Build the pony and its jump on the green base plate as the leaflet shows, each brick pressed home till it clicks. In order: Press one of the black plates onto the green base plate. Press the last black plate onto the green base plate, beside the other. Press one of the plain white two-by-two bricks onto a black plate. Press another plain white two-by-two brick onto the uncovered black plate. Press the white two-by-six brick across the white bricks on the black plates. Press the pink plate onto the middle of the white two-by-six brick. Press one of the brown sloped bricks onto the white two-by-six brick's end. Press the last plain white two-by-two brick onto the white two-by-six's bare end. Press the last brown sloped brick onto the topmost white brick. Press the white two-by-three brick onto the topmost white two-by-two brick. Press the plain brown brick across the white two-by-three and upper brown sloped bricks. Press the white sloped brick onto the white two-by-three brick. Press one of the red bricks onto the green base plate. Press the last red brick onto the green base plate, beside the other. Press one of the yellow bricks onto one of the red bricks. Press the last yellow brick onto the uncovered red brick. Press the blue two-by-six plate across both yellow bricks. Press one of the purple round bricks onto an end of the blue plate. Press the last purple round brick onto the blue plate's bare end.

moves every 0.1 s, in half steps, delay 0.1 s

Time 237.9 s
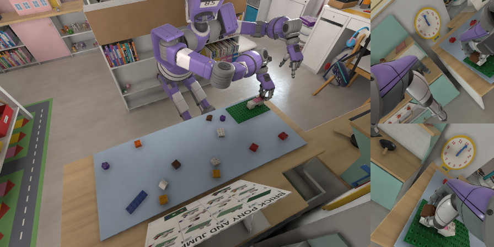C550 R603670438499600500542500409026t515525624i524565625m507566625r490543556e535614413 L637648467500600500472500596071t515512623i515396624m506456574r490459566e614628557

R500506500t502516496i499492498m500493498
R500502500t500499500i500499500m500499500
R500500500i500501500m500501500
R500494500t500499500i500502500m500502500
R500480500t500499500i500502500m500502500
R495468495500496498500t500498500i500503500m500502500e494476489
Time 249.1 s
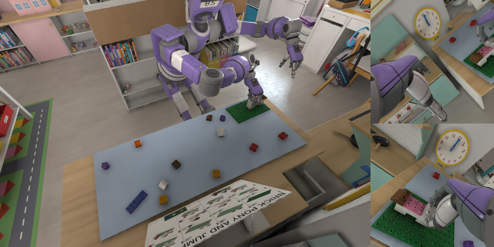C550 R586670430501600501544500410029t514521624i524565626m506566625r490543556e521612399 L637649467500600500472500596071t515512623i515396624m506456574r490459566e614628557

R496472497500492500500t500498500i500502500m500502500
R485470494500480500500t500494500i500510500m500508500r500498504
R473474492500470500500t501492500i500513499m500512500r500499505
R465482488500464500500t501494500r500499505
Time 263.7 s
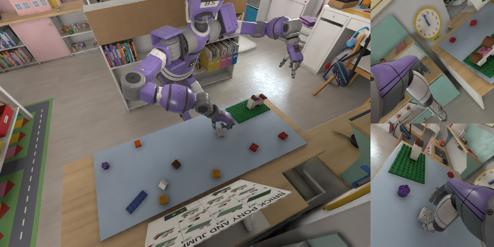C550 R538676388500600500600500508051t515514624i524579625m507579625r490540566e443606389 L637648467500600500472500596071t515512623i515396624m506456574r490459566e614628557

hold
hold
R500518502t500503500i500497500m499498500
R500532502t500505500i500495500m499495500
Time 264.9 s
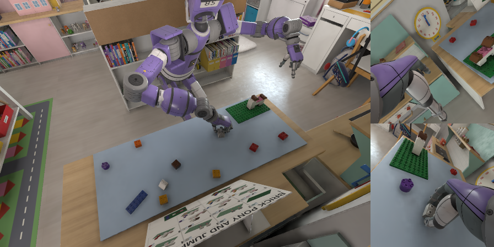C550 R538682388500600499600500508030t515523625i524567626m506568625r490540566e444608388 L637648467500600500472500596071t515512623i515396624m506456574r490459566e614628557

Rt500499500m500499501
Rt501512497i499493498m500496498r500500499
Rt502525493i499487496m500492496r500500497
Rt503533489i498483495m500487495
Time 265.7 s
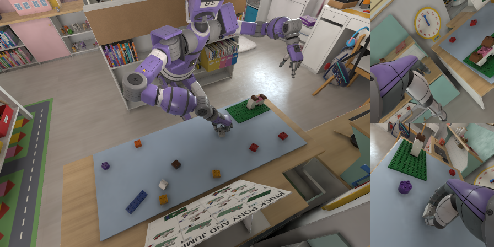C550 R538678389501600500600500505026t514526624i524566626m507567625r490540561e443607389 L637648467500600500472500596071t515512623i515396624m506456574r490459566e614628557

R535454532500528502500
R544464539500534500500t504530489i497483494m499486494r500501497
R548472542500536500500
R548478544500536500500e566492482
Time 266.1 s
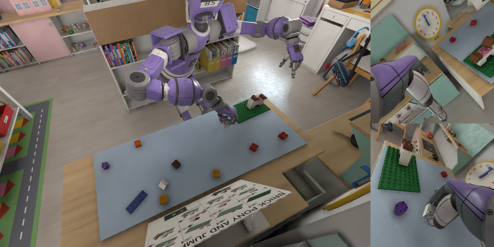C550 R547670396499600499598500481026t514526624i524566626m507567625r490541558e451605386 L637648467500600500472500596071t515512623i515396624m506456574r490459566e614628557

R548480542500536500500t505530489r500501498e574490483
R546482540502536500500e579494486
R544482541502536500500e581496489
R544482541500536500500r500501500e588494494
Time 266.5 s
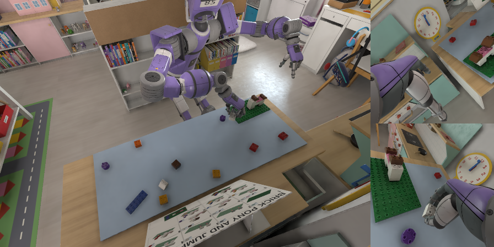C550 R557666405499600500590501456026t515525624i523566626m507566625r490542556e468603383 L637649467500600500472500596071t515512623i515396624m506456574r490459566e614628557

R544482539498536500500e597492501
R542482539500536500500e596490507
R542482539500536500500e595490513
R546482542500536500500e602492522
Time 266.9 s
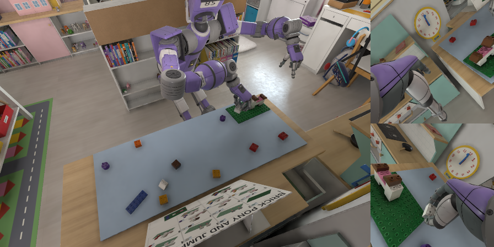C550 R566662414499600500574501433026t515525624i523566626m507566625r490543556e489602384 L637648467500600500472500596071t515512623i515396624m506456574r490459566e614628557

R548482542500534500500e597490528
R550482544500534500500e599492538
R550484544500536500500e598494546
R546500544500532502500e588504546
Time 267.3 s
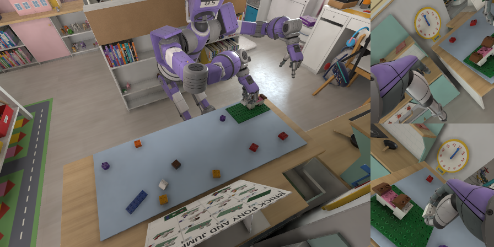C550 R577658423499600500554501416026t515525624i523566626m507566625r490543556e510600392 L637648467500600500472500596071t515512623i515396624m506456574r490459566e614628557

R539514535500526500500e567512539
R523522520500514500500
R507526507500504500500
R500516500
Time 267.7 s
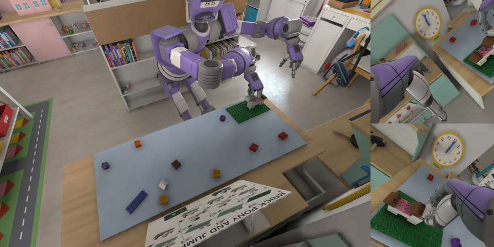C550 R582662428498600501543501410026t515525624i523566626m507566625r490543556e520603398 L637648467500600500472500596071t515512623i515396624m506456574r490459566e614628557

hold
hold
R502504500500498498500
R504506503500496498500
R502506502500496498500
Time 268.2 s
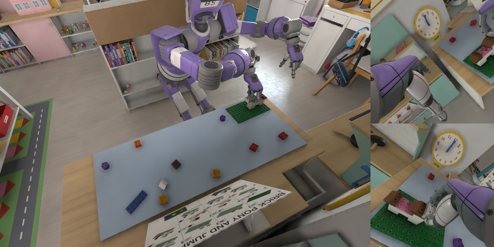C550 R583663428499600501544501410026t515525624i523566626m507566625r490543556e520604397 L637648467500600500472500596071t515512623i515396624m506456574r490459566e614628557

R502506500
hold
R502502498
R503502496
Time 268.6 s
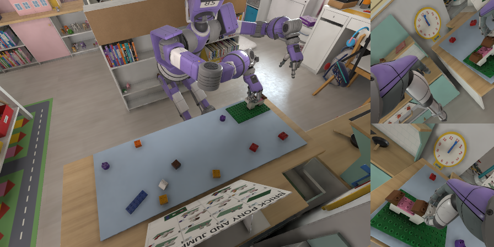C550 R583664429500600501545501411026t515525624i523566625m507566624r490543556e519604397 L637648467500600500472500596071t515512623i515396624m506456574r490459566e614628557

hold
R500502500
R498502502
R497502504
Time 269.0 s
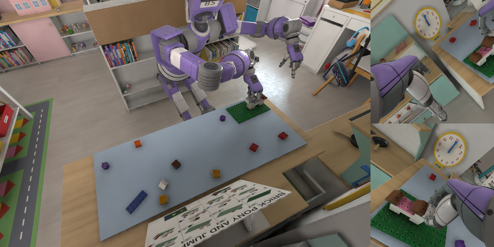C550 R583664429500600501545500411026t515525624i523566625m507566624r490543556e519604397 L637648467500600500472500596071t515512623i515396624m506456574r490459566e614628557

R497502506
R500502502
R502504498
R500510498
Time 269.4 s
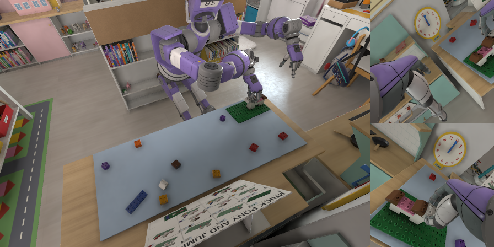C550 R583664429500600501545500411026t515525624i523566625m507566624r490543556e519604397 L637648467500600500472500596071t515512623i515396624m506456574r490459566e614628557

R500516498
R500514498
R500514500m499488496
hold
hold
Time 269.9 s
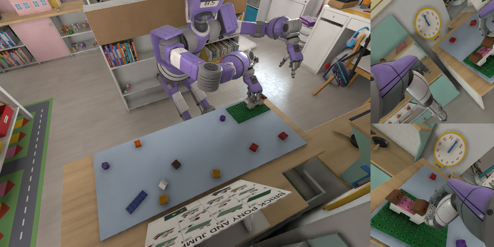C550 R583665429501600501545500411026t515525624i524566625m506566624r490543556e519605397 L637648467500600500472500596071t515512623i515396624m506456574r490459566e614628557

R500510500t503524493i499488496m499491497
R500506500t501508498i500496499m500497499
R500502500t500499500i500501500m501500500
R500496500t500499500m500501500
R500482500t500499500i499502500m500502500
R496468497t500498500i500502500m500502500e494476497
R478460482500498500500t500495500i500506500m500505500r500499501e472466483
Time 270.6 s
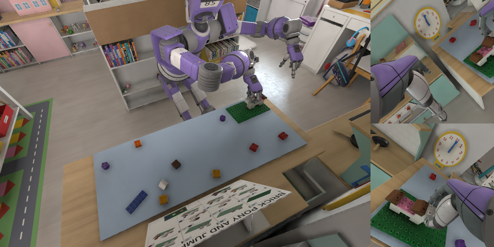C550 R583662429500600501545501411031t515522624i523568625m506568624r490543556e519603397 L637648467500600500472500596071t515512623i515396624m506456574r490459566e614628557

R457464463500496500500t500491500i500511500m500511500r500499505e445474467
R438480444500494500500r500498506e420486457
R424500433500494500500i500506500m500506501r500498506
R416510428500492500500r500499505
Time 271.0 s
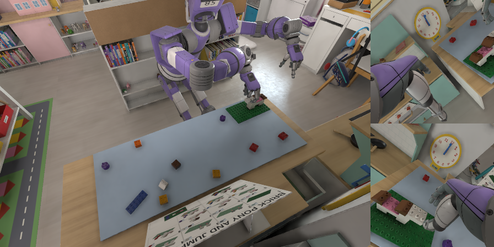C550 R572657419501600500548500412049t515514624i523578625m506579625r490541561e502600388 L637649467500600500472500596071t515512623i515396624m506456574r490459566e614628557

R416514430500492502500
R418512430500494502500e374504476
R418512428500492502500r500500501e372502490
R416514428500492500500e364506501
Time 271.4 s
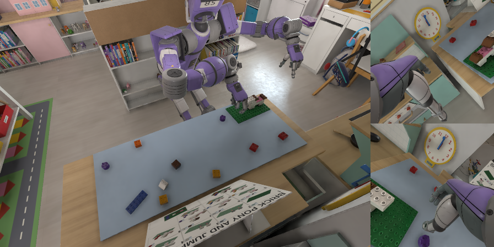C550 R554659404500600500553500415051t515513624i523580625m506580626r490540565e474601383 L637648467500600500472500596071t515512623i515396624m506456574r490459566e614628557

R418514430500492500500e370514514
R420512431500492500500t500501500e373512524
R418512428500492500500e377512537 Le500500500
R416512428500492500500e383516546
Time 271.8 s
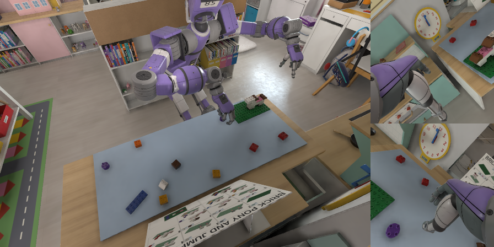C550 R536663388500600501559500419051t515514624i523580625m506580626r490540566e445604388 L637649467500600500472500596071t515512623i515396624m506456574r490459566e614628557

R418512428498492500500e399512551
R416516428500492500500
R416512428500494500500
R414514428500494500500
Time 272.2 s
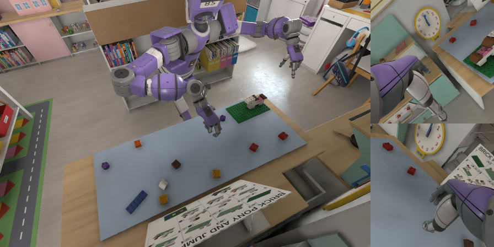C550 R518665373500600500563500423051t515514624i523580625m506580626r490540566e425607400 L637648467500600500472500596071t515512623i515396624m506456574r490459566e614628557

R418512430500492500500
R416512428500492502500
R418512428498492502500
R420514431498494500500
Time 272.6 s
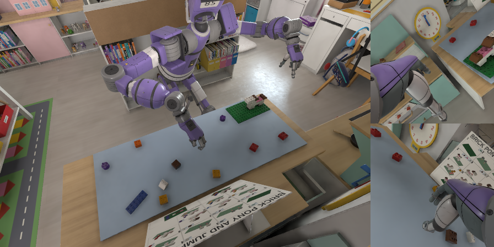C550 R500668357500600501567500426051t515514624i523580625m506580626r490540566e416608408 L637648467500600500472500596071t515512623i515396624m506456574r490459566e614628557

R422514433500494500500
R434516443500494500500
R447522453
R466528470498498502500
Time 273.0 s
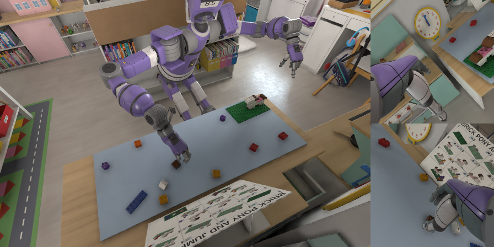C550 R484671344501600500571500429051t515514624i523580625m506580626r490540566e414608411 L637648467500600500472500596071t515512623i515396624m506456574r490459566e614628557

R486528488
R495518495
R498506500500500500500
hold
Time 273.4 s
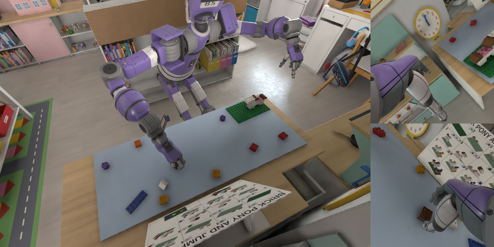C550 R481676341500600500571500430051t515514624i523580625m506580626r490540566e415608410 L637648467500600500472500596071t515512623i515396624m506456574r490459566e614628557

hold
R502516500t500503500i500497500m500497500
R502530500t500505500i500495500m500495500
R500530500t500505500m500495500
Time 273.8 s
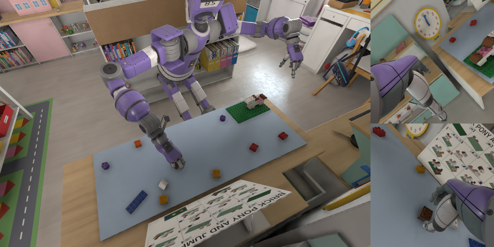C550 R481678341500600500571500430048t515515624i523578625m506578626r490540566e415609409 L637648467500600500472500596071t515512623i515396624m506456574r490459566e614628557

R500522500t500504500i500495500m500494500
Rt500504500i500495500m500494500
Ri500495500m500494500
R500500500t500504500i500495500m500494500
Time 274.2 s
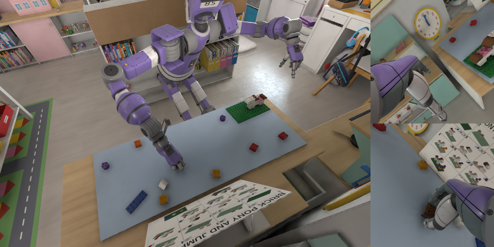C550 R481682341500600500571500430035t515521624i523572625m506570626r490540566e416609408 L637648467500600500472500596071t515512623i515396624m506456574r490459566e614628557

Rt500504500i500495500m500494500
Rt500504500i500495500m500494500
Rt500499500i500495500m500499499
Rt500507499i500497499m500496498
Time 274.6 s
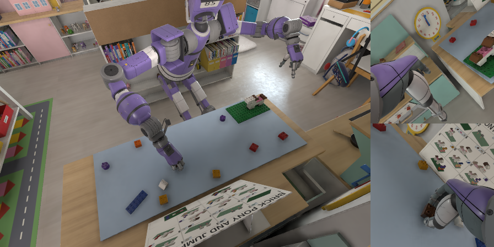C550 R481682341500600500571500430029t515522625i523567626m506566626r490540566e416609408 L637648467500600500472500596071t515512623i515396624m506456574r490459566e614628557

Rt501520495i499493497m499491496r500501498
Rt503531490i498488496m499486494r500500497
Rt503532489i498486496m499485494r500500497
R500496500i498485495m499484493r500500497
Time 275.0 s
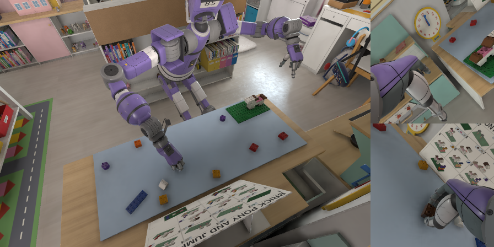C550 R481682341500600500571500430026t515525624i523566625m506565625r490540564e416609408 L637648467500600500472500596071t515512623i515396624m506456574r490459566e614628557

R502480502500502500500r500500497
R507462507r500500497
R527454522500502500500i499485495r500500497
R548458540502504500500e497504504 Le500498500
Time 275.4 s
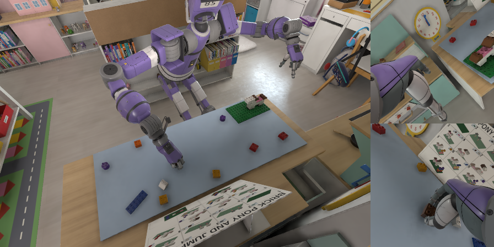C550 R482676342500600500570500429026t515525624i523566625m505565625r490540560e414608410 L637648467500600500472500596071t515512623i515396624m506456574r490459566e614628557

R565468553502506500500r500501497
R577474563500506500500
R580482567500504500500
R580484567500504500500r500501499
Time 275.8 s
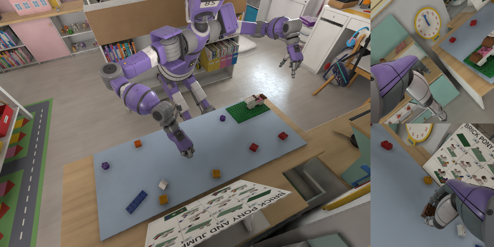C550 R497670354500600500568500426026t515525624i523566625m505565625r490541557e417608408 L637648467500600500472500596071t515512623i515396624m506456574r490459566e614628557

R580484567502506500500
R579482565502506500500
R579482565500506500500
R577484565500508498500e564488452
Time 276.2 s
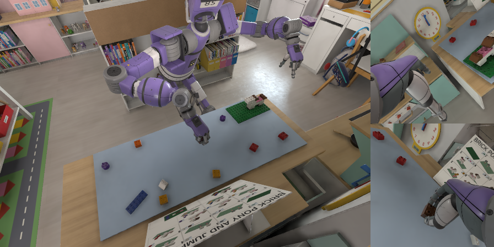C550 R514666369499600500564501424026t515525624i523566625m505565625r490542556e426607399 L637648467500600500472500596071t515512623i515396624m506456574r490459566e614628557

R580484567502508498500e577484449
R578482567502506500500e591480450
R578484567500506502500
R577482565500506500500
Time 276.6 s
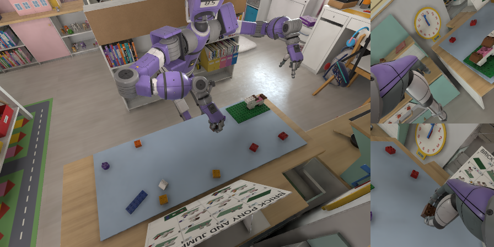C550 R532662384500600501560501420026t515525624i523566625m505565625r490542556e446603388 L637649467500600500472500596071t515512623i515396624m506456574r490459566e614628557

R578484567502506500500
R580484567502506500500e623482477
R580482567500506500500e626480488
R578482567500508500500e628480500
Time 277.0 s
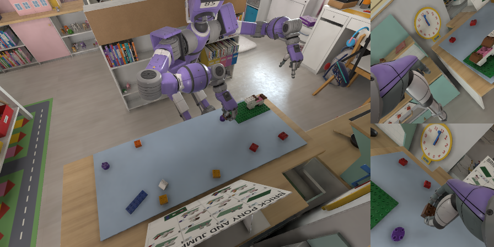C550 R549658398499600501556501417026t515525624i523566625m505565625r490542556e472600383 L637648467500600500472500596071t515512623i515396624m506456574r490459566e614628557

R578484567500506500500
R580482567500506500500t501531489m500485494r500501500
R579484565500506500500
R580484567500506498500e609488538
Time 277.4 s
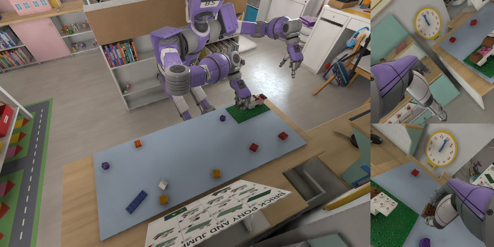C550 R566655413499600501552501414026t515525624i523565625m505565625r490543556e498598387 L637648467500600500472500596071t515512623i515396624m506456574r490459566e614628557

R575486563500504498500e596484544
R570488560500504500500
R557502550500504500500
R543520537
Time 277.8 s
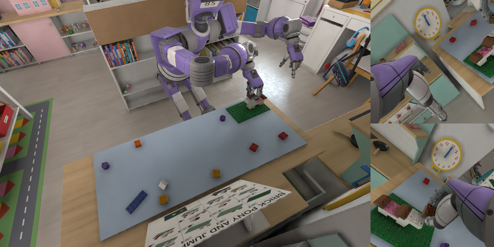C550 R582652426499600501548501412026t514525624i523565625m505565626r490543556e517596397 L637648467500600500472500596071t515512623i515396624m506456574r490459566e614628557

R523528518
R507526505500500498500
R500516500t504530489i498485495
R500506500
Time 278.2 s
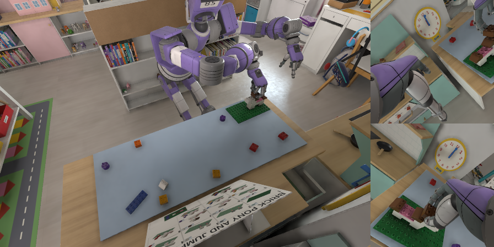C550 R586657430500600501548501412026t514525624i523565625m505565626r490543556e521600399 L637648467500600500472500596071t515512623i515396624m506456574r490459566e614628557

hold
hold
R498502502498502500500
R495504503496504499500
